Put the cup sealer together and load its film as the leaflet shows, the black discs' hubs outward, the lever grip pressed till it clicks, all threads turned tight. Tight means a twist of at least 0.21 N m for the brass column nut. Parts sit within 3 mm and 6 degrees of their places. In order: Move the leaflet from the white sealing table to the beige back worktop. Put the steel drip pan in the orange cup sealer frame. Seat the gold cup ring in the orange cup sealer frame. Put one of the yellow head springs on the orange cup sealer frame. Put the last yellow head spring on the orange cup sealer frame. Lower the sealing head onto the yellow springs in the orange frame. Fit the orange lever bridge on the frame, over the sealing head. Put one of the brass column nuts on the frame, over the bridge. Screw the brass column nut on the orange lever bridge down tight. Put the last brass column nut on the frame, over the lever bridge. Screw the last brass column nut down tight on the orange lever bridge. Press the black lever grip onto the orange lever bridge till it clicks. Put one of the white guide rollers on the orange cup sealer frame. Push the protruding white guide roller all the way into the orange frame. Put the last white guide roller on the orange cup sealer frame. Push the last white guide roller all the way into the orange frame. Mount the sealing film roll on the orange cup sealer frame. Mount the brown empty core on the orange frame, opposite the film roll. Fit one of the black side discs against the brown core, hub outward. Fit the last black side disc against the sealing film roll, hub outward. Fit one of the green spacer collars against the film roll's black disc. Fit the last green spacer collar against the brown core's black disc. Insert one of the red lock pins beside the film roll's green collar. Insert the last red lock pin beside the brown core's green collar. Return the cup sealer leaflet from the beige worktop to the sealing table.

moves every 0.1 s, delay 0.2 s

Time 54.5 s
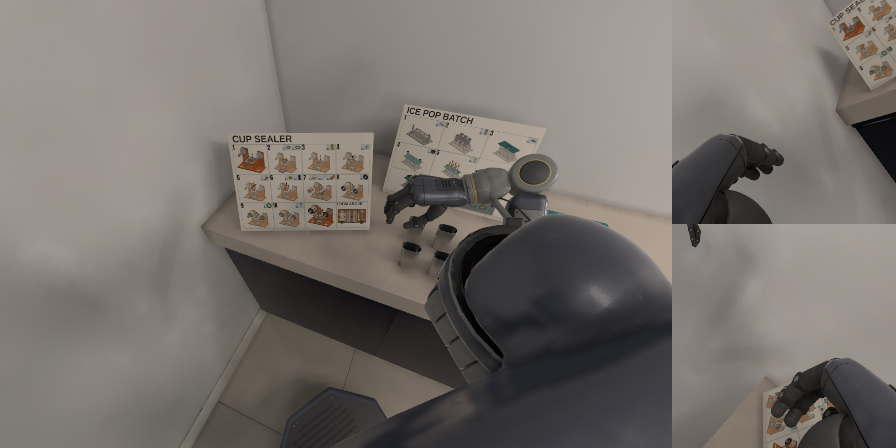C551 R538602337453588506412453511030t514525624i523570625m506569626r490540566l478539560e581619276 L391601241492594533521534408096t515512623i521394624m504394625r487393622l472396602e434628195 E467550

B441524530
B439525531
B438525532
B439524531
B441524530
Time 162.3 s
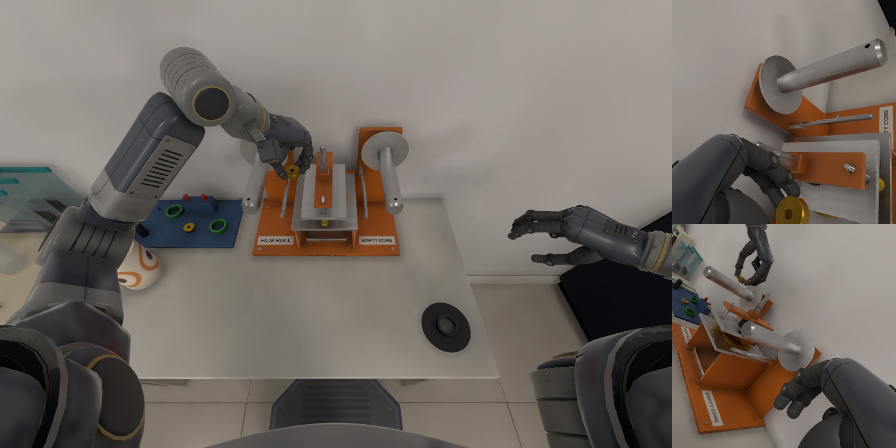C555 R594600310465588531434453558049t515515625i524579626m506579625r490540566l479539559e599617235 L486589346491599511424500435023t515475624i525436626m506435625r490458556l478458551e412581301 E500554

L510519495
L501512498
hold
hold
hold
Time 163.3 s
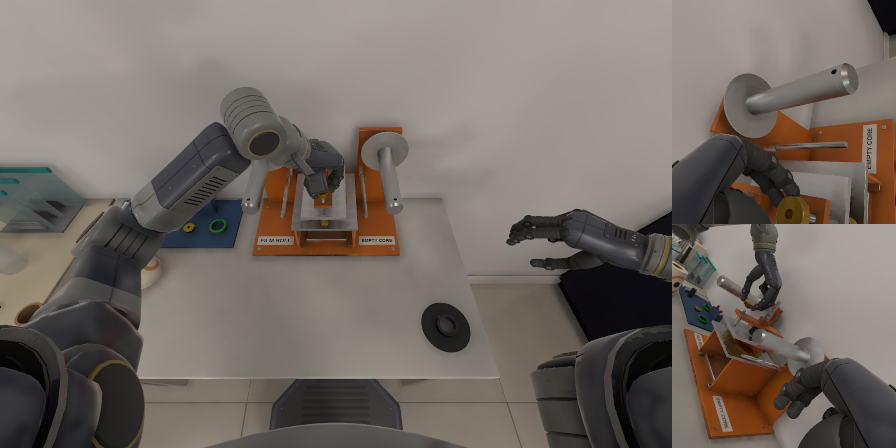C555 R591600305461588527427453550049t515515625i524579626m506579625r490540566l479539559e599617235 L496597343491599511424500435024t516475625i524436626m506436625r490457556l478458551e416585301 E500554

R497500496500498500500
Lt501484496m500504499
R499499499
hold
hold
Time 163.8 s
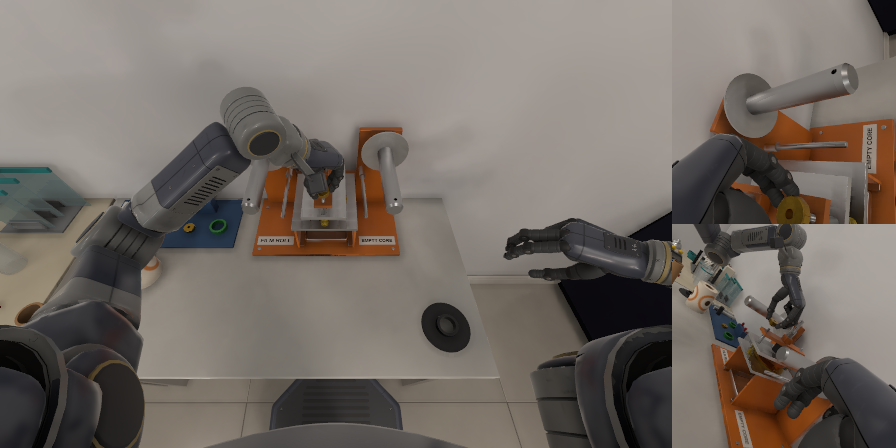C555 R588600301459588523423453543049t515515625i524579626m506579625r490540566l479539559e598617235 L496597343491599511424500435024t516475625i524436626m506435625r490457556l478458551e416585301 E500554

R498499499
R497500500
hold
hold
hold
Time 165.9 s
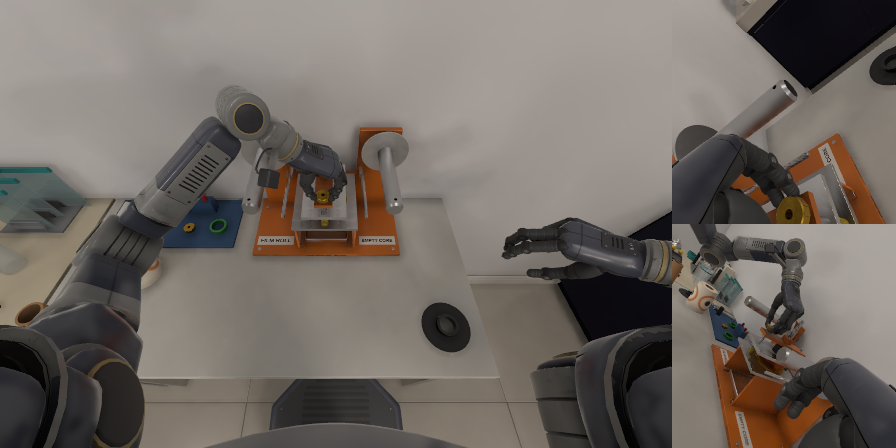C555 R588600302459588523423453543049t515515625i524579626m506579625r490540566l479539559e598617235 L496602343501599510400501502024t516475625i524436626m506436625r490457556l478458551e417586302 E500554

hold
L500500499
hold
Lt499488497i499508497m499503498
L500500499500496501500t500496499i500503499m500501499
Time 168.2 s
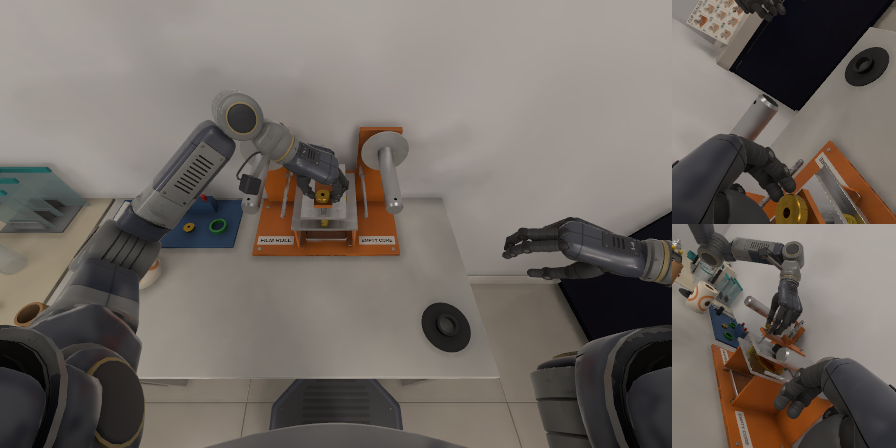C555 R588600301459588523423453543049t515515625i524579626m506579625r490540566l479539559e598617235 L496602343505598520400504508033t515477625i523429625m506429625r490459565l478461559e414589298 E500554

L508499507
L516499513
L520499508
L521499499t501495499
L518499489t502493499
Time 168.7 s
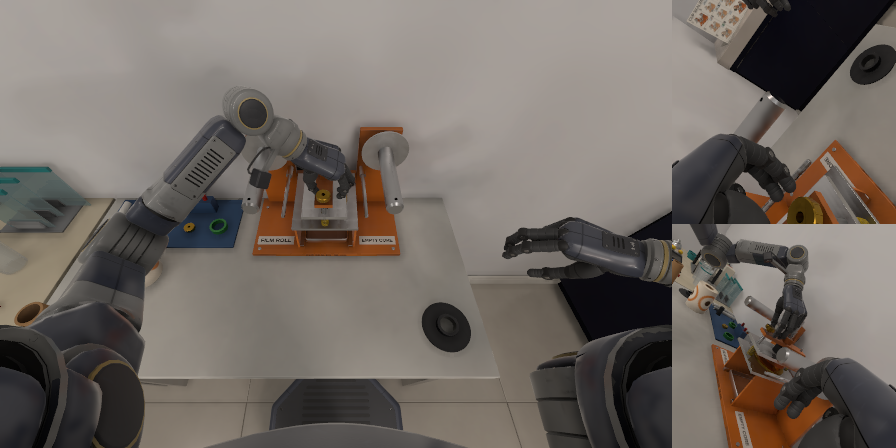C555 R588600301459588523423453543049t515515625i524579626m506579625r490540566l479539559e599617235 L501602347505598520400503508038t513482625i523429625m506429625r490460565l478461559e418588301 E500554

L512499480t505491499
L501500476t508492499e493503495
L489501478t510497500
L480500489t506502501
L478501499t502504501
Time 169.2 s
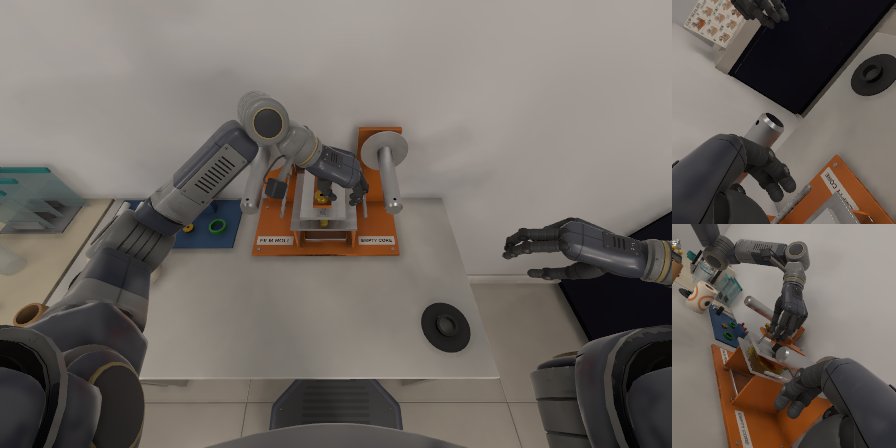C555 R588600301459588523423453543049t515515625i524579626m506579625r490540566l479539559e598617235 L504602339505598521400503508027t516471623i523429625m506429625r490460565l478461559e417588301 E500554

L483500509t498505501
L489500516t495506501
L499500520t492505501
L509500519t489503500
L517500511t490497499
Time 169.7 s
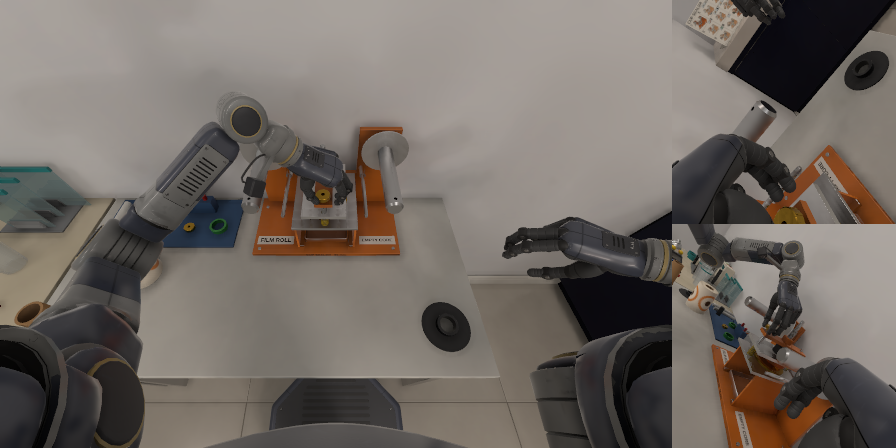C554 R588599302459588523423453543049t515515625i524579626m506579625r490540566l479539559e599617236 L498602344505598520400504508037t521482625i523429625m506429625r490460565l478461559e415589300 E500554

L521499500t494493499
L518499489t499493499
L511499480t502493500
L500499477t506495500e494503495
L489500480t509499501e488504491
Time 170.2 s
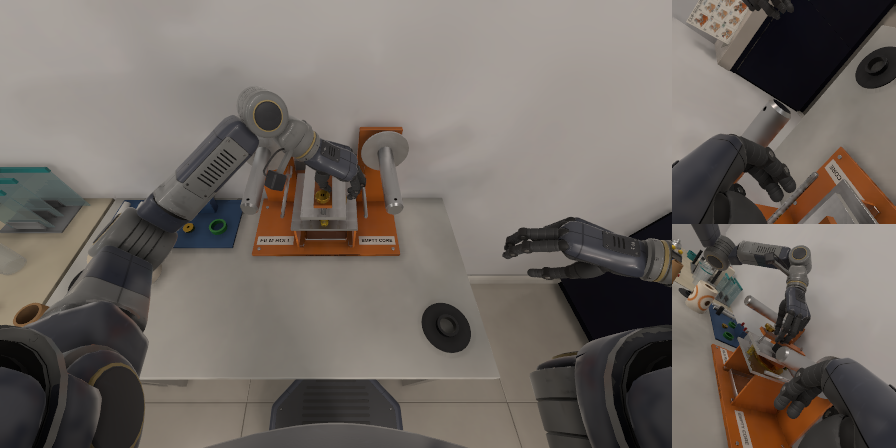C555 R588600301459588523423453543049t515515625i524579626m506579625r490540566l479539559e598617234 L506602344505598520400504508032t506477623i523429625m506429625r490460565l478461559e420587302 E500554

L481501489t509503501e487505489
L477502498t508507502
L480502509t504510502
L487501518t499512502
L498500521t495510501
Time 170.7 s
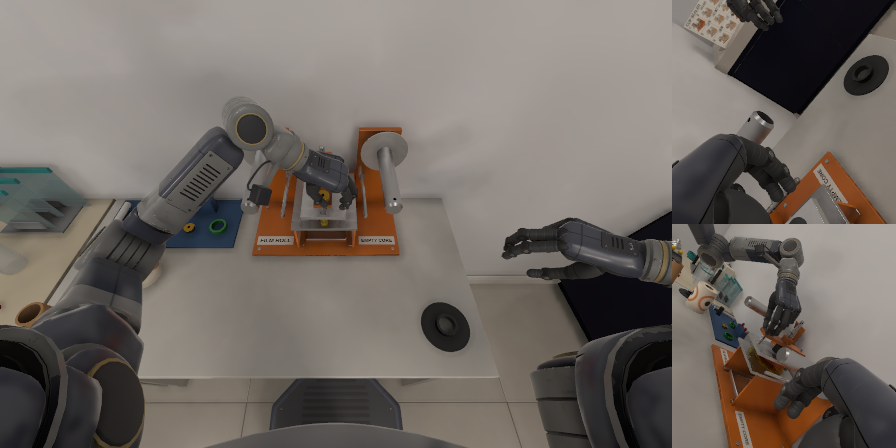C554 R588600302459588523423453543049t515515625i524579626m506579625r490540566l479539559e598617235 L499603340505598520400504508026t522471624i523429625m506429625r490460565l478461559e414590298 E500554

L508500519t492506501
L517500510t491499500
L521499500t493495499
L518499489t496491499
R500499497 L511499480t501491499
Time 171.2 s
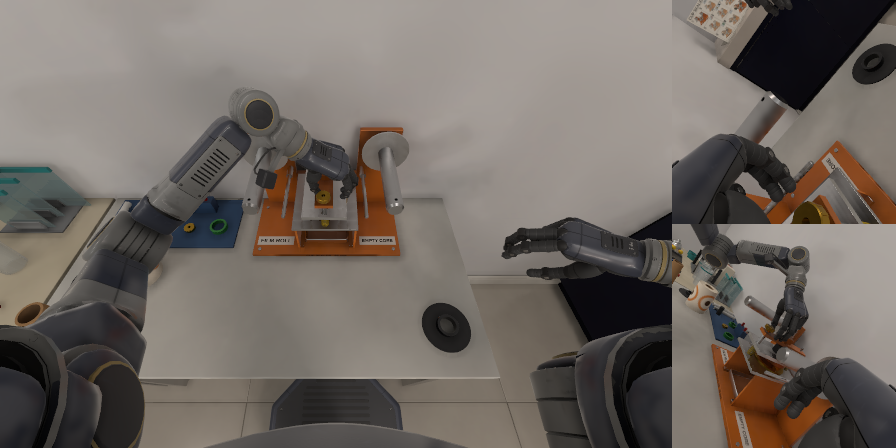C555 R588600301459588523423453543049t515515625i524579626m506579625r490540566l479539559e598617234 L503603347505598520400504508041t511485625i523429625m506429625r490460565l478461559e419588302 E500554

L502499476t506490500e494503496
L491499477t512493500
L481501487t512500501
L477502498t509505502
L481501510t504507502
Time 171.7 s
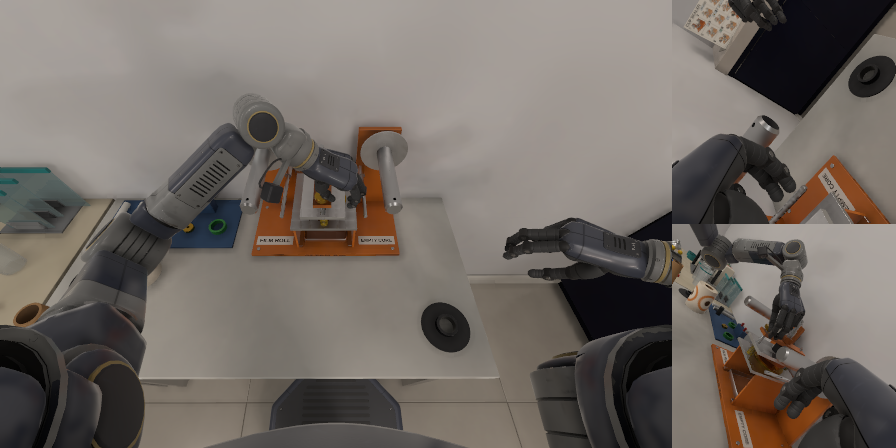C555 R588600301459588524423453543049t515515625i524579626m506579625r490540566l479539559e598617235 L502602338505598521400503508024t515469623i523429625m506429625r490460565l478461559e416589300 E500554

L488500518t500508501
L499500520t496507501
L508500519t493505501
L517500511t492499500
L521499500t491493499
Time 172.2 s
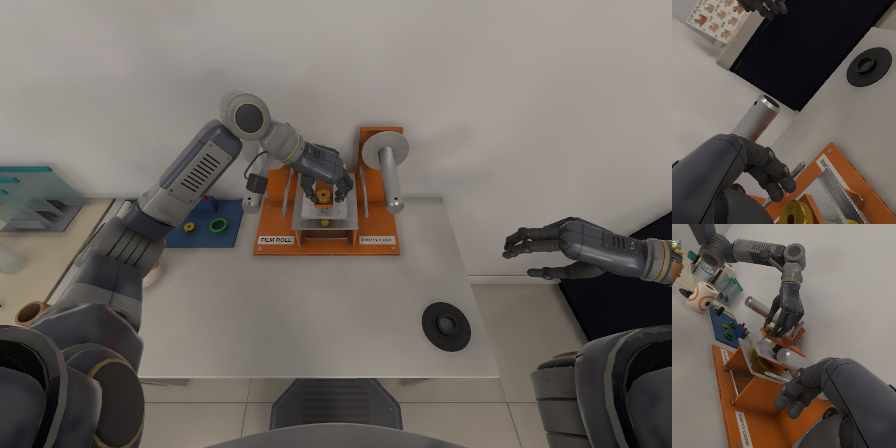C555 R588600302459588523423453543049t515515625i524579626m506579625r490540566l479539559e599617235 L499603346505598520400504508040t522485625i523429625m506429625r490460565l478461559e417588301 E500554

L519499489t493488499
L513499480t499486499e501500500
L502499476t505487499
L491499477t511492500
L482501487t511500501
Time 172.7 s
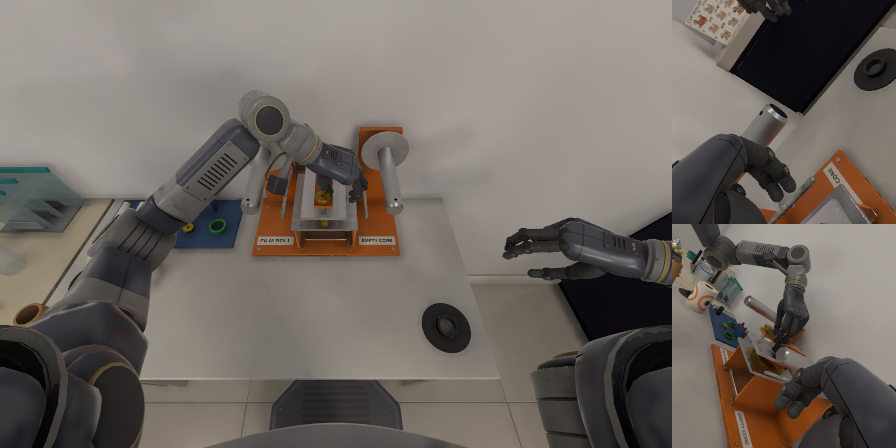C555 R588600301459588523423453543049t515515625i524579626m506579625r490540566l479539559e598617234 L506603341505598521400504508027t506471623i523429625m506429625r490460565l478461559e418588301 E500554

L477501499t507504501
L478501510t502507501
L483501516t498509501
L490500513t495509501
Lt492507501
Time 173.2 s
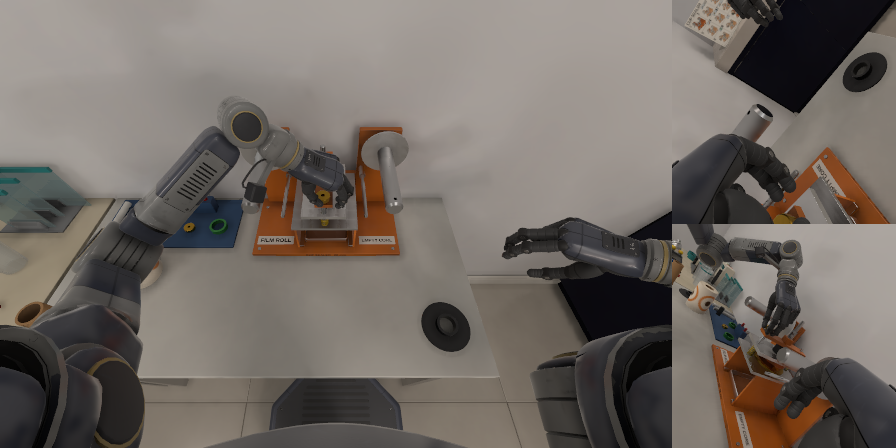C554 R588600302459588523423453543049t515515625i524579626m506579625r490540566l479539559e599617235 L497603342505598520400504508028t522473624i523429625m506429625r490460565l478461559e414590298 E500554

hold
Lt498499500r500500501l501500501
hold
hold
L505499510
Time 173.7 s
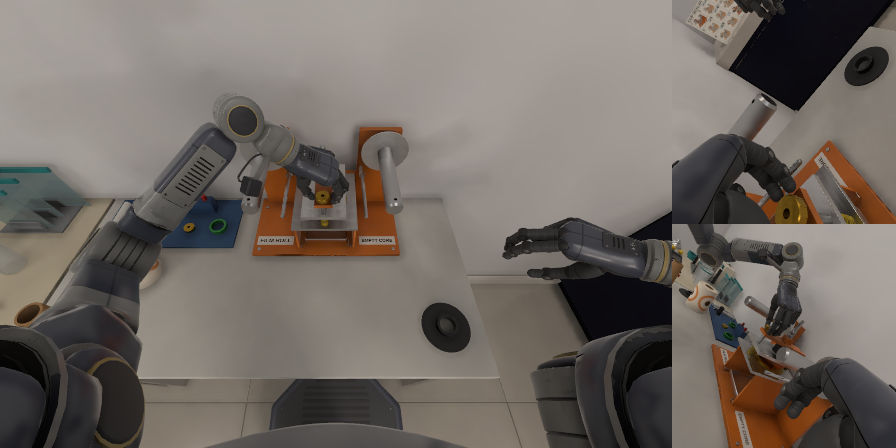C555 R588600301459588523423453543049t515515625i524579626m506579625r490540566l479539559e598617235 L496603343505598520400504508033t515478624i523429625m506429625r490460566l479461559e414590298 E500554

L513499518
L522500512
L525500500e513493511
L518499486
L507499476t501499500
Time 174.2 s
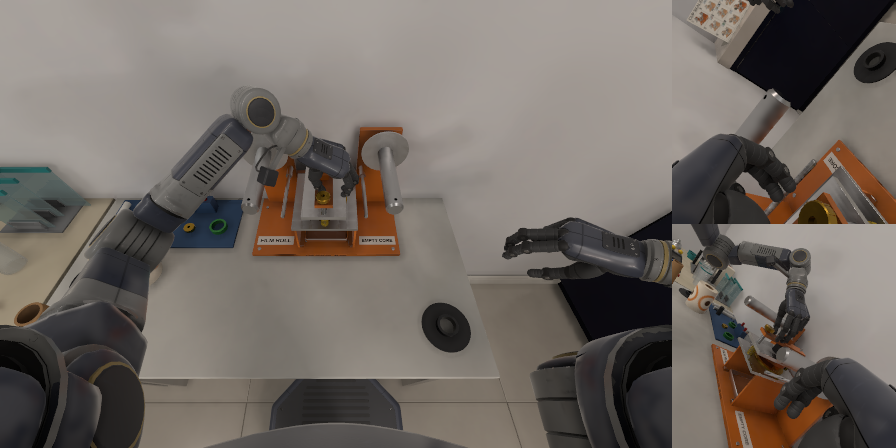C555 R588600301459588523423453543049t515515625i524579626m506579625r490540566l479539559e598617234 L504603348505598520400503508033t514478624i523429625m506429625r490460566l479461560e420587303 E500554

L496500475
L487501479t506502501
L480501489t506505501
L477501499t504507501
L480501510t500508501
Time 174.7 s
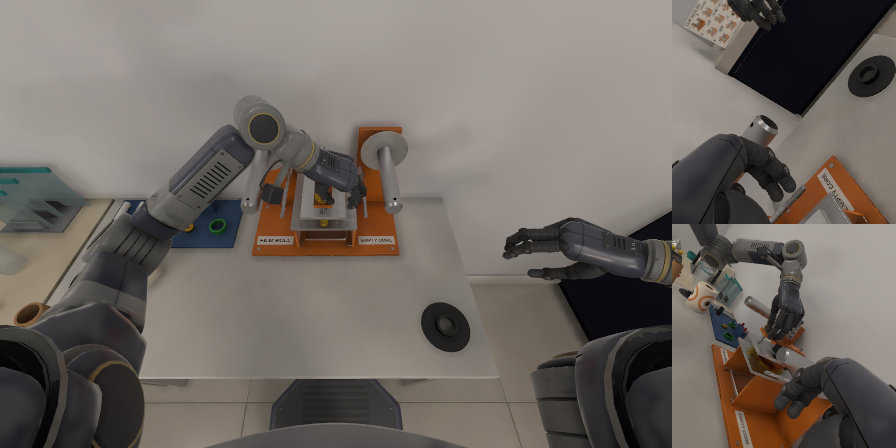C555 R588600301459588523423453543049t515515625i524579626m506579625r490540566l479539559e598617235 L504603339505598521400504508027t516471624i523429625m506429625r490460566l479461560e417589301 E500554

L487500517t497506501
L497500520t494506501
L508500518t492502500
L516500510t492497500e511492510
L520499500t494493499
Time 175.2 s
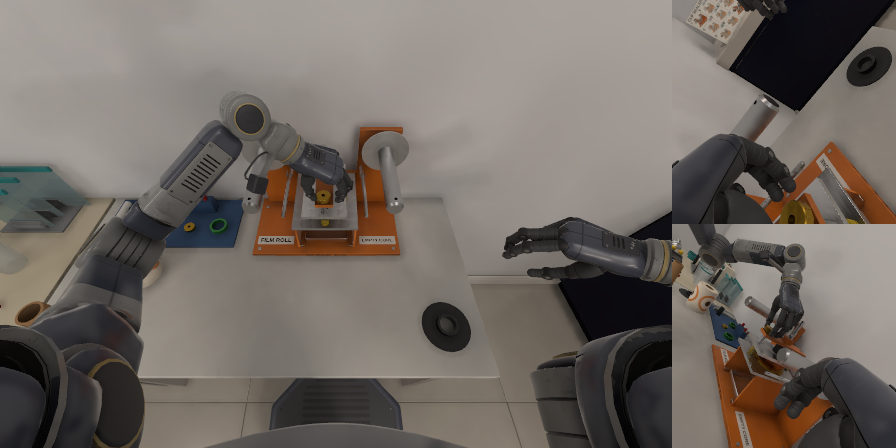C555 R588600302459588523423453543049t515515625i524579626m506579625r490540566l479539559e599617235 L499603346505598520400504508041t518485625i523429625m506429625r490460566l479461560e417588300 E500554

L518500489t497489499
L511500481t502490499
L501499477t507490500
L490500478t510495500
L481501487t510501501
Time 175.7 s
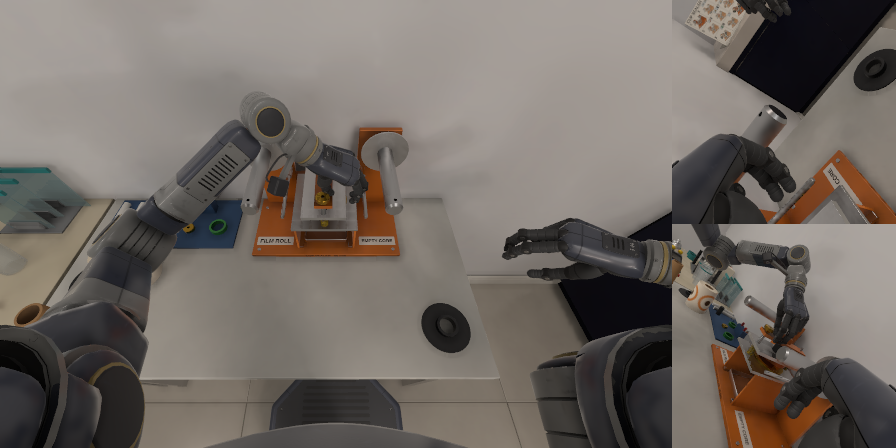C555 R588600301459588523423453543049t515515625i524579626m506579625r490540566l479539559e598617234 L506603342505598521400504508030t506475623i523429625m506429625r490460566l479461560e419588302 E500554

L477501499t507503501
L480501510t503506501
L488500517t500506501
L498500520t495507501e503492507
L508500520t492506501
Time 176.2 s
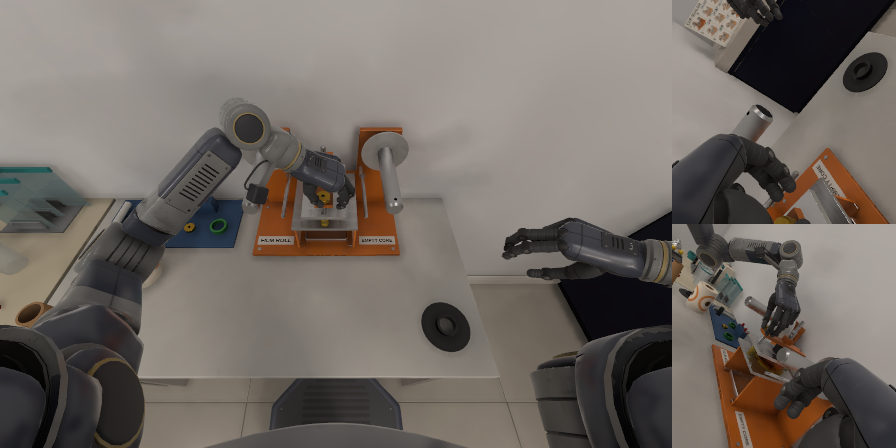C554 R588600302459588523423453543049t515515625i524579626m506579625r490540566l479539559e598617235 L498604341505598520400504508027t524471623i523429625m506429625r490460566l479461560e415591298 E500554

L516501513
L522500502t490493499
L519499489t492487499
L515500480t493479499
L506499473t503480499
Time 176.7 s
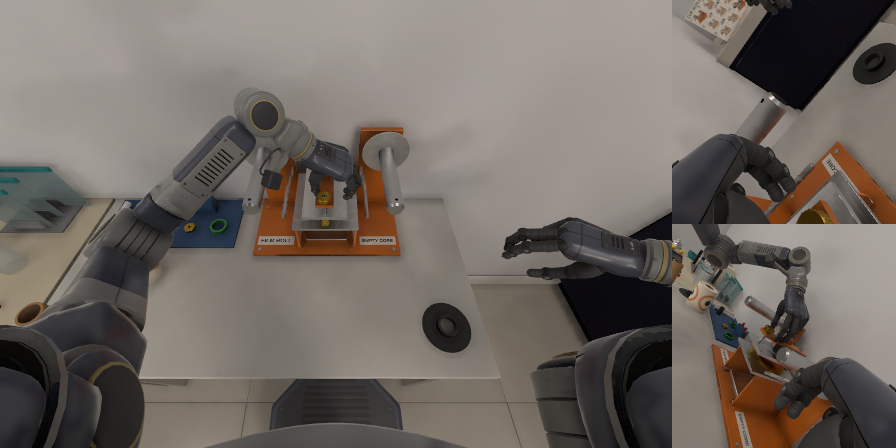C555 R588600301459588523423453543049t515515625i524579626m506579625r490540566l479539559e599617234 L504604346504598520400503507046t508490624i523429625m506429625r490460566l479461560e420587302 E500554

L496499470t512483499
L483500479t514489500e484505488
L473499496t508501501
L476500513t504507501
L485500522t501509501
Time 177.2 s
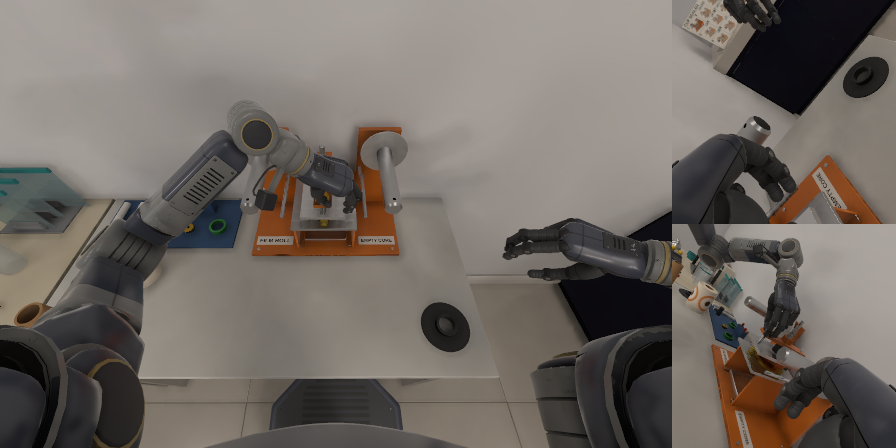C554 R588600301459588524423453543049t515515625i524579626m506579625r490540566l479539559e598617235 L499603337505598521400503508023t514468623i523429625m506429625r490460566l479461560e413590298 E500554

L493500516t498508501
hold
Lt498502500
Lt499500500
Lt500499500
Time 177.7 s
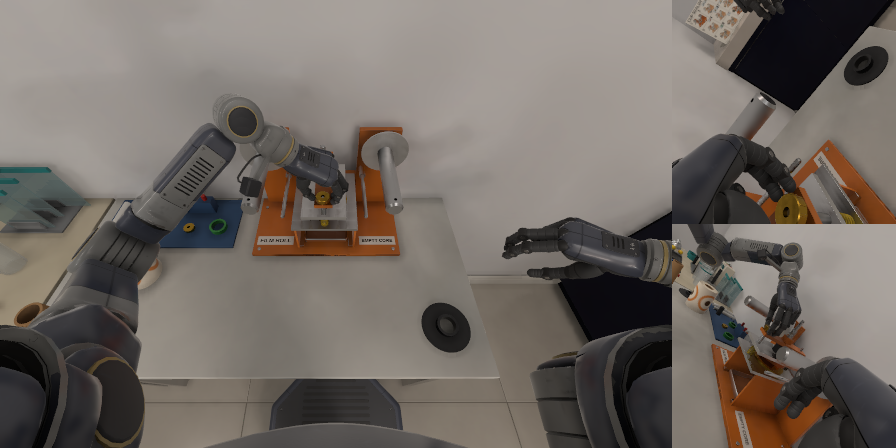C555 R588600301459588523423453543049t515515625i524579626m506579625r490540566l479539559e598617235 L496603343505598520400504508033t515478624i523429625m506429625r490460566l479461560e413590297 E500554

hold
L500499500498500501500
L500497501495500503500
L500497501494491504500
L500498501497474502500
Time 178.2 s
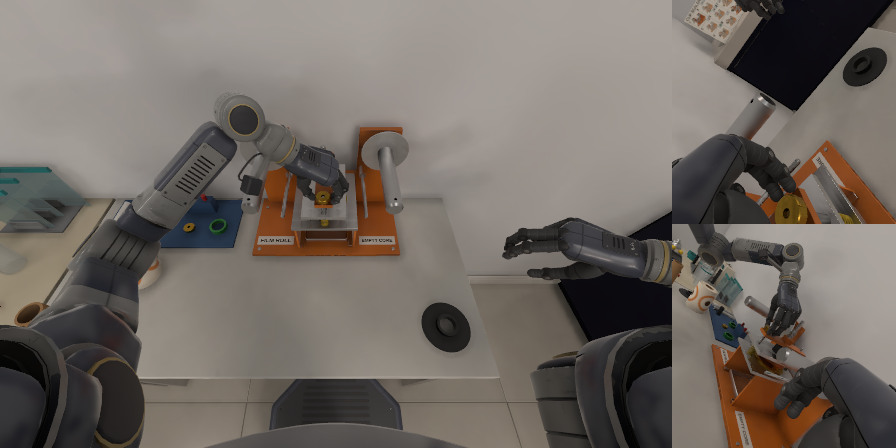C555 R588600301459588523423453543049t515515625i524579626m506579625r490540566l479539559e598617235 L496603343503599517400502508033t515477624i523429625m506429625r490460566l479461560e414588299 E500554

L500499499500462500500
L499499498500459500500e495500497
L500499499500458500500
L500499500500458500500
L501500499500458499500
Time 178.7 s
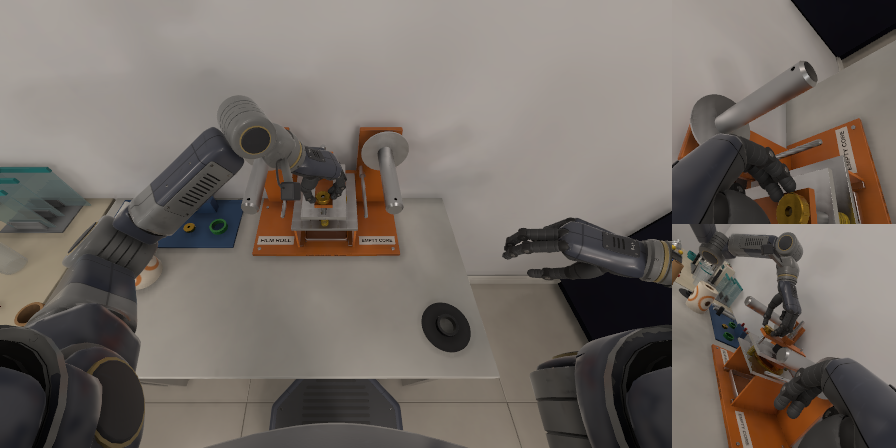C555 R588600301459588523423453543049t515515625i524579626m506579625r490540566l479539559e599617235 L495603344492599511416499445033t515477624i523429625m506429625r490460566l479461560e414587299 E500554

L501500499501458500500
L500499499501468500500
L500499499500485500500e510493508
hold
hold
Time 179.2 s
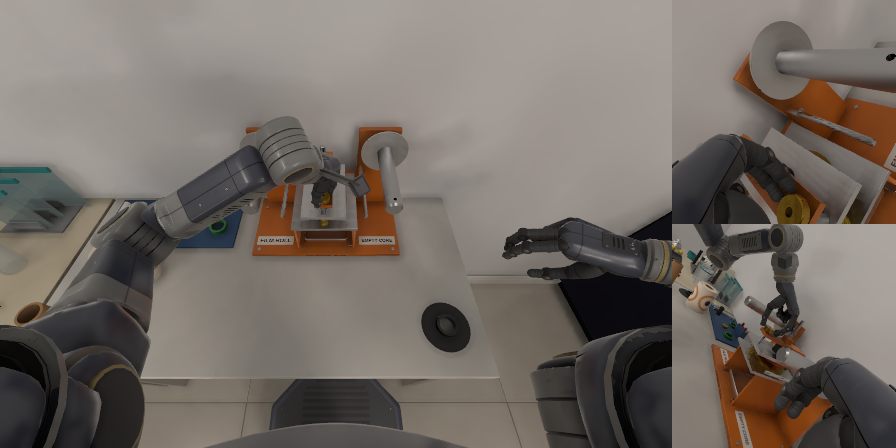C555 R588600301459588523423453543049t515515625i524579626m506579625r490540566l479539559e598617235 L496603343487599505463500407033t515477624i523429625m506429625r490460566l479461560e422585305 E500554

L499500499500500500500
hold
hold
L499499499500501500500t500495500i500504500m500504500
L499499499500502500500
L498500499500503500500t500495500i500504500m500504500
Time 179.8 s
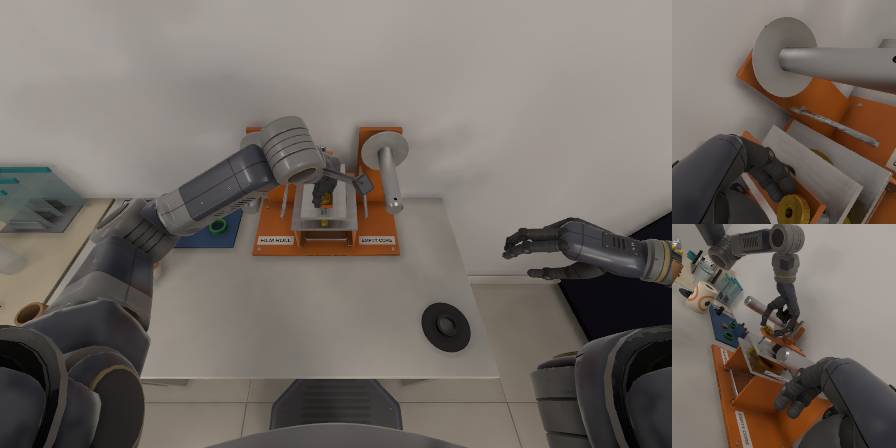C555 R588600301459588523423453543049t515515625i524579626m506579625r490540566l479539559e598617235 L496603344487599505464500407033t515477624i523429625m506429625r490460566l479461560e422585305 E500554

L499500499500503500500t500501500i500504500m500505500
L499500499500503500500t500492498i500503499m500503499
L499500499500506500500t502476492i499510497m499510496r500500498l500499498
L498500498500517500500t504461483i498517494m499516492r500500497l500500497
L498499498500528500500t504458480i497519493m499518491r500500497l501500497
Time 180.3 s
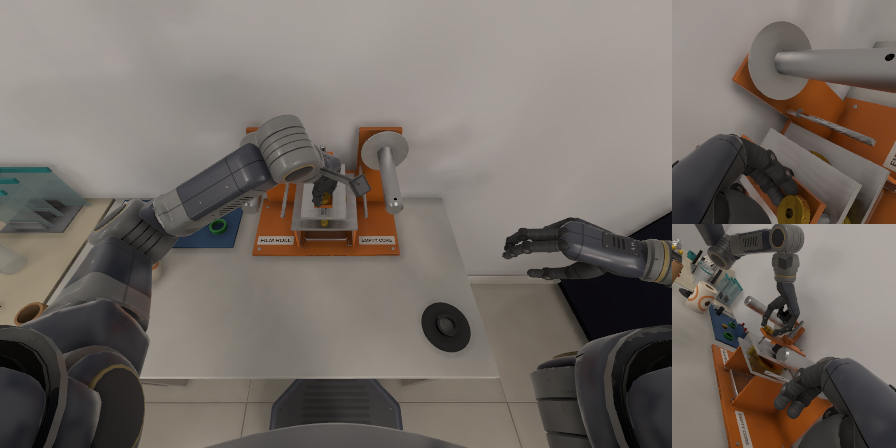C555 R588600301459588523423453543049t515515625i524579626m506579625r490540566l479539559e598617235 L496603344487599506458500409025t515474624i524434625m506434625r490460566l479461560e420585304 E500554

L499499499500532499500t503460481i497519493m500519491r500500497l501500497
L499499500500533499500m500519491r500500497
L500499499500534500500t498461482i498521493r500500497l500500498
L500499498501532500500m499517492r500500497l500500498e493498496
L500499498501520499500t494462481i498521492l500499498
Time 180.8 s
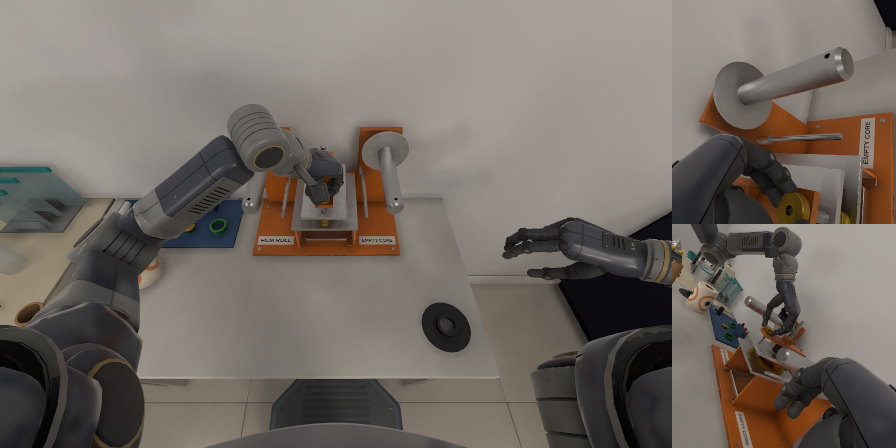C555 R588600301459588523423453543049t515515625i524579626m506579625r490540566l479539559e599617235 L495603344492599511418499443020t523470624i523434625m506436624r490460561l479461555e413587299 E500554

Lt492462481r500499497l500499498
L501499498500502500500
Lt490463482l500499499
hold
L501499499500505499500t489463481r500499499l500499499
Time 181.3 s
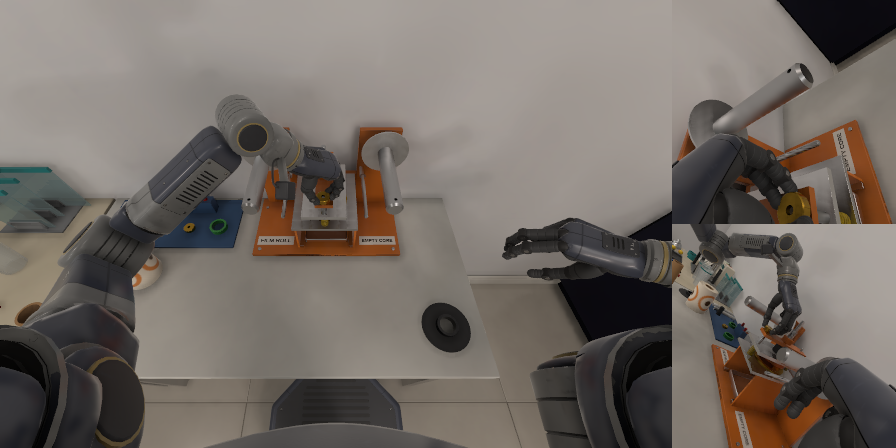C555 R588600301459588523423453543049t515515625i524579626m506579625r490540566l479539559e598617235 L495603344495599513407500464019t524469623i523434625m505437624r490459557l479460552e412587298 E500554

L500499499500509499500
L500499499501510500500t487462481r500498499
L501499499501510500500
L501499499500510500500
L500499499500509500500
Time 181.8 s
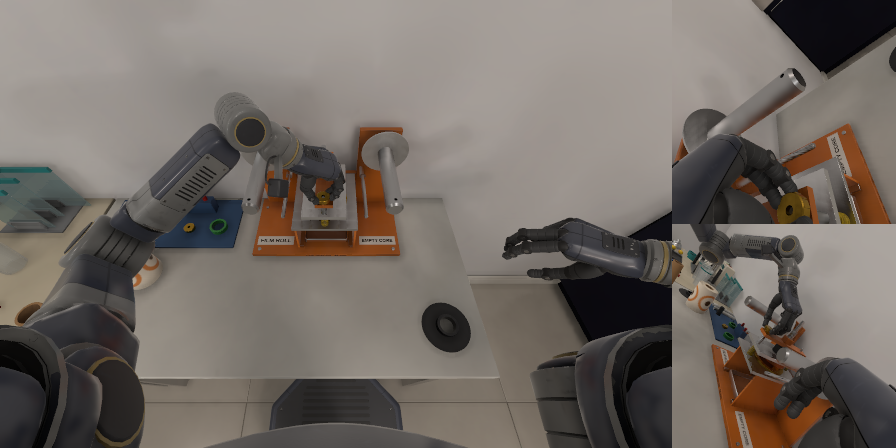C555 R588600301459588523423453543049t515515625i524579626m506579625r490540566l479539559e598617235 L495603344496599513404500473019t524470624i523434625m505437624r490458556l478458551e412587298 E500554

L500499499501506500500
hold
L501499499500502500500
hold
hold
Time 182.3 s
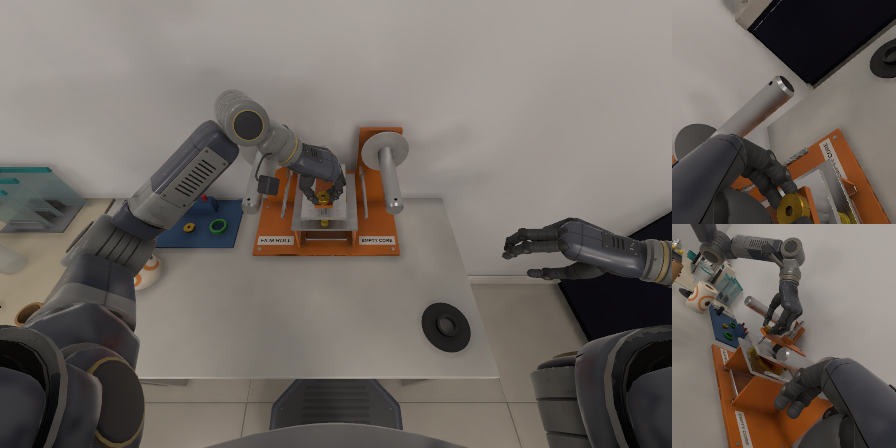C555 R588600301459588523423453543049t515515625i524579626m506579625r490540566l479539559e598617235 L495603343498599514401500484019t524470624i523434625m505436624r490457556l478458551e413587299 E500554

Lt492469487i499516495m501513494
Lt495490497i500505498m501505498
L500498499t500501500i500499500m500499500
Lt499502500i499498500m500498500
L500497499t499502500i499497500m499497500
L499496499t498503500i500496500m500496500
L499496499t494513500i500488500m500488500r500502504l500501504
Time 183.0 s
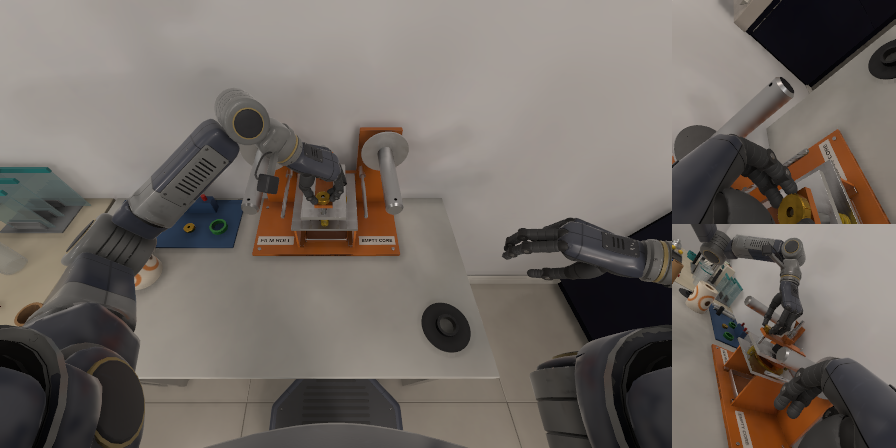C555 R588600301459588523423453543049t515515625i524579626m506579625r490540566l479539559e598617235 L496602343498599514401500485024t525473624i523432625m505435625r490457556l478458551e413587299 E500554

L499493500t491516500i501490500m501488500r500501504l500501503
L498484500t493509500i500494500r500502507l501502506
L493477499500498500500l500500503e496484505
L477476502500493500500r500501505l500500503
L460477505500488500500t499499500m501500500r500500502l500500502
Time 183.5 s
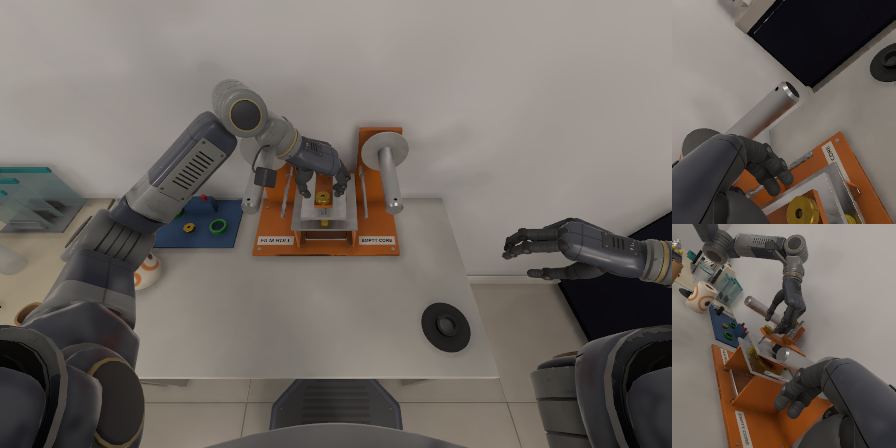C555 R588600301459588523423453543049t515515625i524579626m506579625r490540566l479539559e598617235 L495597344498599514401500485051t516487624i523421625m505421625r490459562l478460556e412582301 E500554

L451479506500485500500r500500502
L449480507500484500500i501500500
L450480508500484500500l501500501e478490484
L451481508500485500500e479488484
L450484507500484501500l500501501e480490483
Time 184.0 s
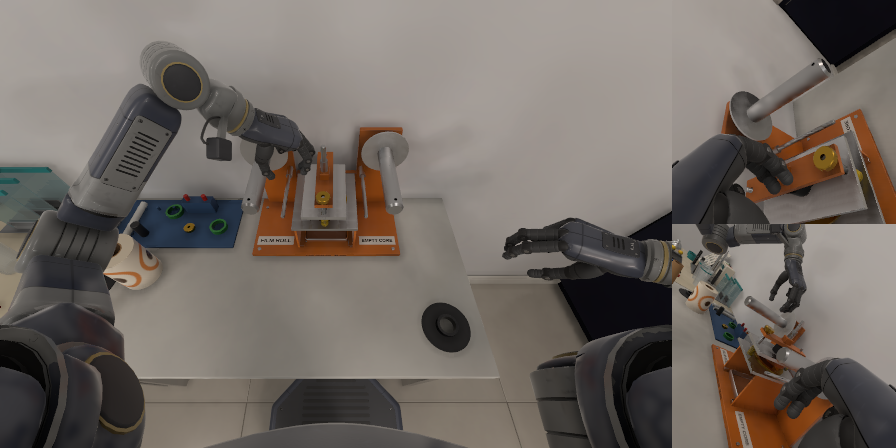C555 R588600301459588523423453543049t515515625i524579626m506579625r490540566l479539559e599617235 L472585347495599513408501461050t515486624i524421625m506421625r490460566l478460559e400578293 E500554

L449489507500483501500e483495482
L449497508500482500500e485501480
L449507508500482500500e486506478
L452518507500482500500e489512477
L456527506500482500500e493517477
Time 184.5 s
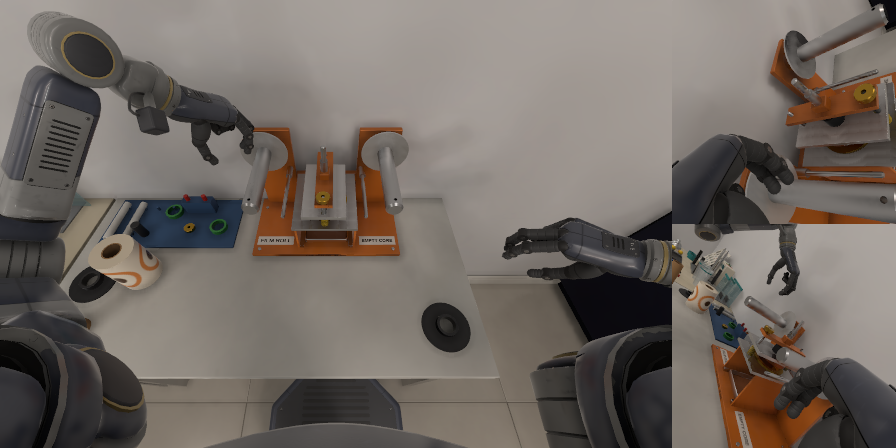C555 R588600301459588523423453543049t515515625i524579626m506579625r490540566l479539559e598617235 L444580352491599511425501434050t515486624i524421625m506421625r490460566l478461560e391577281 E500554

L461533506500483501500e496521477
L464538505500485501500e499523478
L466540505500485500500e502524479
L466540505501484500500e504523480
L467540505501484501500e505521482
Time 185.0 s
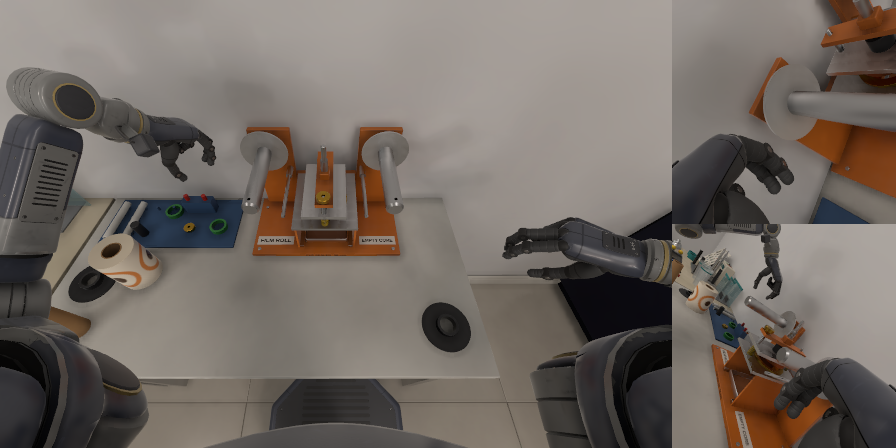C555 R588600301459588523423453543049t515515625i524579626m506579625r490540566l479539559e599617235 L421597355488599507450500413050t515486624i524421625m506421625r490460566l478461560e389588269 E500554

L467540504500485501500
L466540505500485500500
L466540505500485500500
L467540505501485501500
L468540505501485501500e508512493
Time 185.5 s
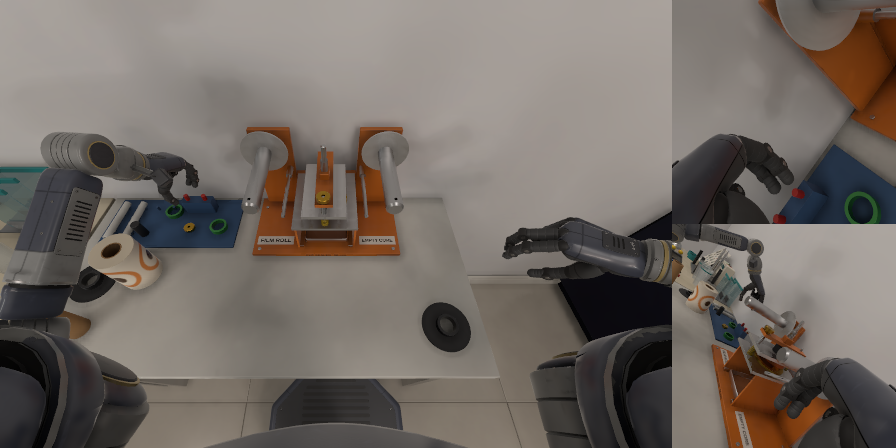C555 R588600301459588523423453543049t515515625i524579626m506579625r490540566l479539559e599617235 L404618358487599503475500403050t515486624i524421625m506421625r490460566l478461560e392597262 E500554

L473541504500488500500
L480542502500491500500
L491537501
L498526500501499501500
L500513500
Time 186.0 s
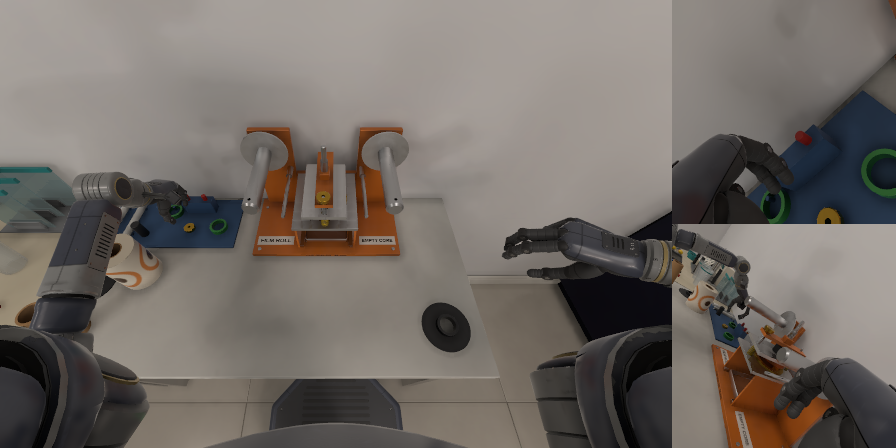C555 R588600301459588523423453543049t515515625i524579626m506579625r490540566l479539559e599617235 L389641360487599499499499400050t515486624i524421625m506421625r490460566l478461560e397605258 E500554

hold
L500499499
hold
L500500499t500496500i500504500m500503500
L500505499t500495500i500505500m500504500
L500511499t500495500i500505500m500504500
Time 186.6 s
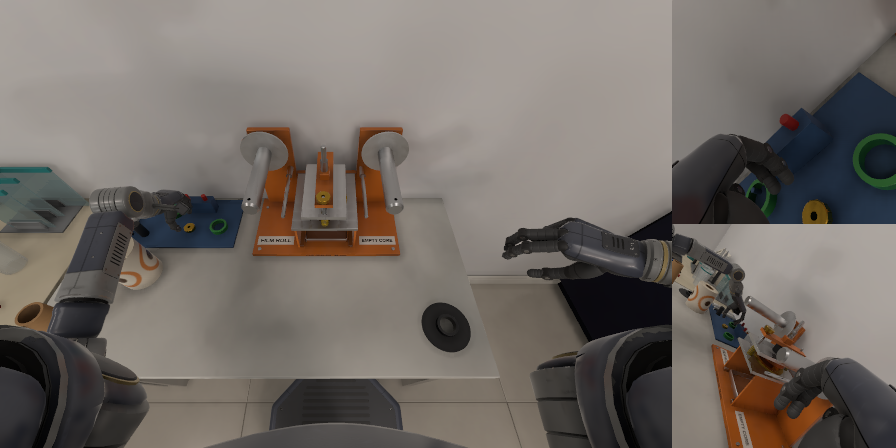C555 R588600301459588523423453543049t515515625i524579626m506579625r490540566l479539559e599617235 L388649360486599500500500400050t515486624i524421625m506421625r490460566l478461560e400608258 E500554

L501514500t500496500i500505500m500504500
L501515500t500496500i500505500m500504500e502502500
L500514499i500505500m500504500e501502500
L500512498t500497500i500505500m500504500e502502500
L500508499t500497500i500505500m500504500
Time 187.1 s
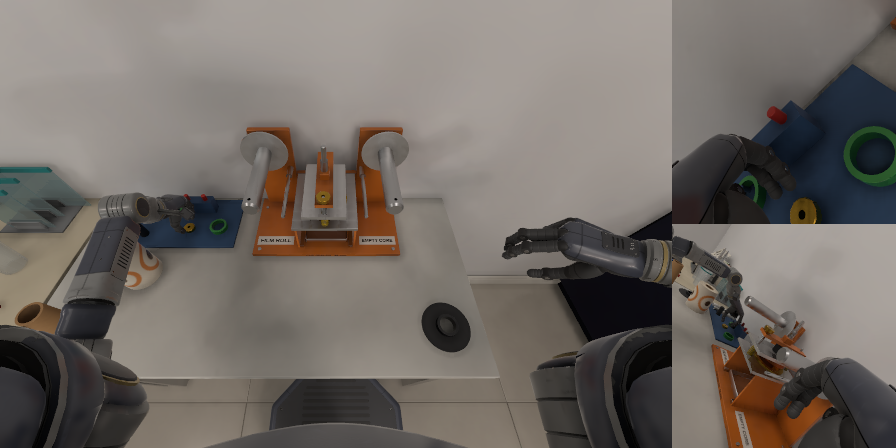C555 R588600301459588523423453543049t515515625i524579626m506579625r490540566l479539559e599617235 L388655361486599500500500400035t515479624i524429625m506428625r490460566l478461560e401609257 E500554

L500505499t500496500i500505500m500504500
Lt500496500i500505500m500504501
Lt500496500i499500500m500504501
Lt500501500m500502500
Lt500495499i499504499r500500499l501500499
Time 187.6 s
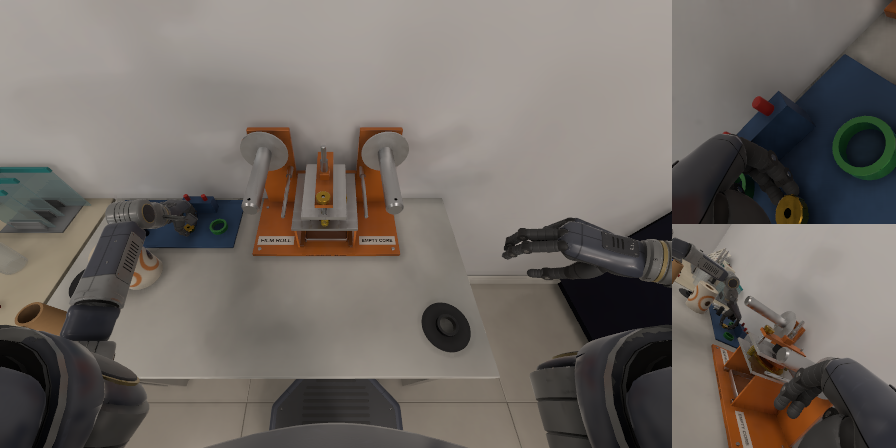C555 R588600301459588523423453543049t515515625i524579626m506579625r490540566l479539559e599617235 L388659360486599500500500400026t515475624i524435626m506434625r490460566l478461560e402610257 E500554

Lt500490498i499507499m500504498r500500497l501500497
Lt500489498
Lm500505498r500500497l501500497
Lt501489497i500506498r500500497l501499497
hold
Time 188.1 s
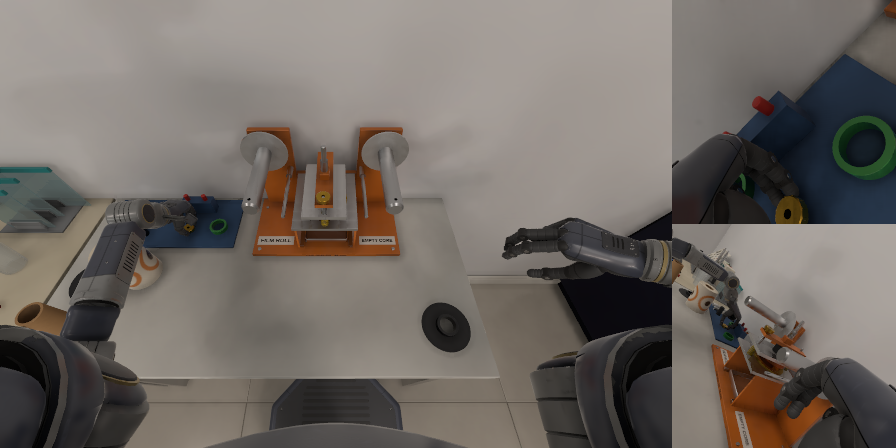C555 R588600301459588523423453543049t515515625i524579626m506579625r490540566l479539559e599617235 L388659360486599500500500400024t515474624i523436626m506435625r491460563l479461557e402610257 E500554

Lr499500497l500500498
L501500500t501489498r499500497l500500498
hold
hold
Lt502489498r500499498l500499499
